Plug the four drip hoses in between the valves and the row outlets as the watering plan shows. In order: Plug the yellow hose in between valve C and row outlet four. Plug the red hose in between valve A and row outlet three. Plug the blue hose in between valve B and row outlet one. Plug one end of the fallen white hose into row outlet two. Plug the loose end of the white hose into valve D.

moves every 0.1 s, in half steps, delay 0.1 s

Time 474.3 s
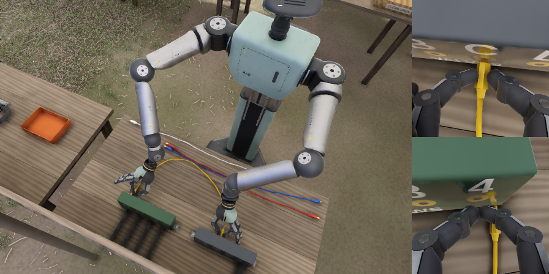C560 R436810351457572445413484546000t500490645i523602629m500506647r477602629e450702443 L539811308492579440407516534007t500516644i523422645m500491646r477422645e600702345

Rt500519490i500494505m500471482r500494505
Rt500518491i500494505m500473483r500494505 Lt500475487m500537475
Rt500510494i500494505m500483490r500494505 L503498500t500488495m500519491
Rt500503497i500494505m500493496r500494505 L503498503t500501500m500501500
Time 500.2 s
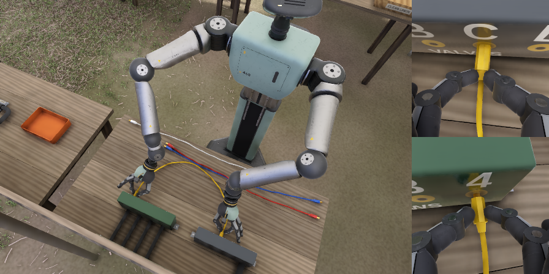C560 R437810353458573446413485547008t500485644i523578645m500511646r477577645e449702444 L540812311489579440409516538001t500511643i523421644m500492645r477421645e603702345

R501496501
R506500511499496501500t500499500
R509502522500490500500m500501500
R511504526500490500500t500498500
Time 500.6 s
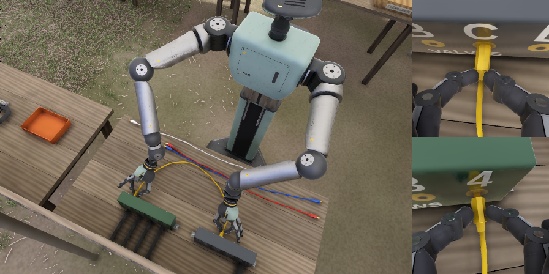C560 R437811353459572445412484546011t500484644i523578645m500513646r477577645e449702445 L540812311489579440409516538001t500511643i523421644m500492645r477421645e603702345

R511506524500492500500m500501500
R509506514500494500500
R503500506i500512493m500503500r500512494
Rt500500501i500514492m500503500r500516491
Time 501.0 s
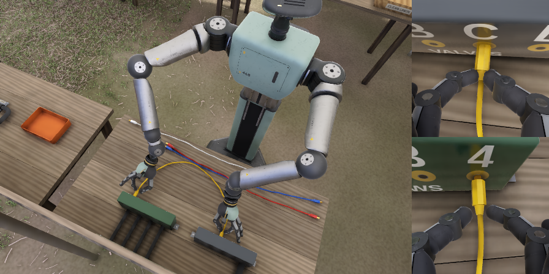C560 R438812357462572443410484541014t500482644i523579645m500514646r477578645e447701448 L540812311489579440409517538001t500511643i523421644m500492645r477421645e603702345

Ri500515491r500519488
Rt500499501i500516488m500498500r500516488
R501498499t500503500i500511491m500496500
Rt500504500m500496500
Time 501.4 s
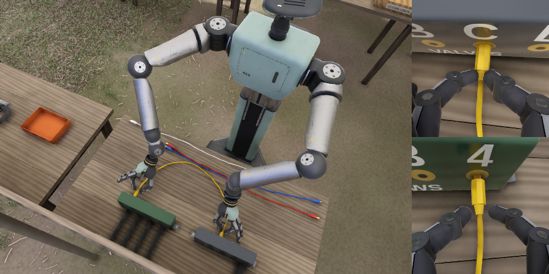C560 R438812357462572443410485541016t500482645i523598633m500515646r477599632e447701448 L540812311489579440409516538001t500511643i523421644m500492645r477421645e603702345

R503500500t500504500m500496500
Rt500504500m500496500
Rt500504500m500495500
R501496501t500504500m500495500
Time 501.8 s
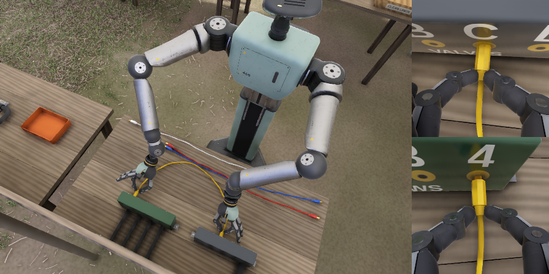C560 R438812357462572443410485541007t500486645i523602629m500511647r477602629e447702448 L540812311489579440409516538001t500511643i523421644m500492645r477421645e603702345

R498496493t500507497i500500501m500488495r500499501
R494494480t500524487i500497503m500464477r500495504
R489492471t500537474i500494505m500449454r500494505
R486486460t500540469i500494505m500447445r500494505
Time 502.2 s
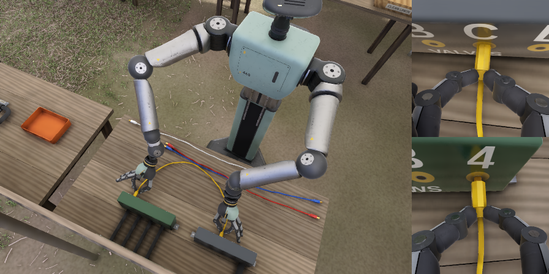C560 R438813356462573443410484540003t500488644i523601631m500509646r477600631e448702447 L540812311489579440409516538001t500511643i523421644m500492646r477421645e603702345

R481484450i500494505m500447446r500494505
R477480443t500539471i500494505r500494505
R475478444i500493505m500446447r500493505
R477478449i500493505m500446448r500493504 L500500503
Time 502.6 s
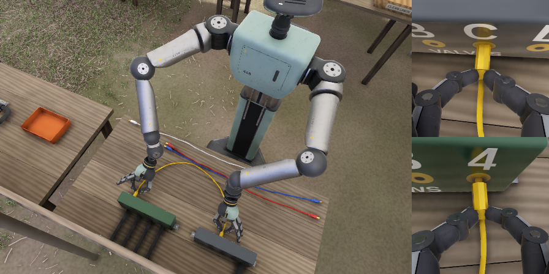C560 R438814356463575445410484539002t500490642i523594637m500510645r477593637e449703445 L540812311489579440409516538001t500511644i523421644m500492646r477421645e602702345

R483480462
R491480478t500537472i500495503r500494503
R497482489i500497502r500493504
R501486496
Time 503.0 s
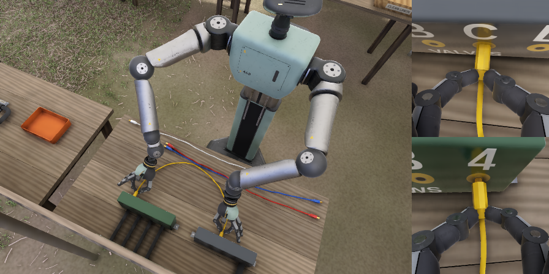C560 R438813356462574444410484540002t500490643i523587641m500510645r477585641e448702446 L540812311489579440409517538001t500511643i523421644m500492646r477421645e602702345

R503488497i500498501r500494503
R503490497i500499500r500497501
hold
R503494497i500498501r500499500
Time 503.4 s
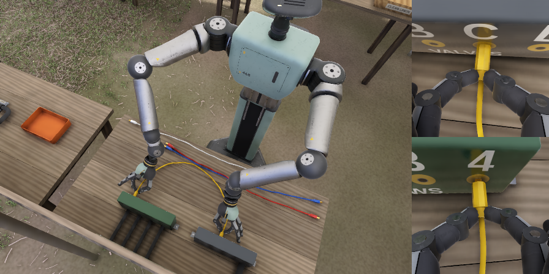C560 R438812356462573443410485541002t500490643i523585642m500510645r477579645e447702447 L540812311489579440409516538001t500511643i523421644m500492646r477421645e603702345

Ri500496502
hold
hold
R500494492i500498501
R497494486
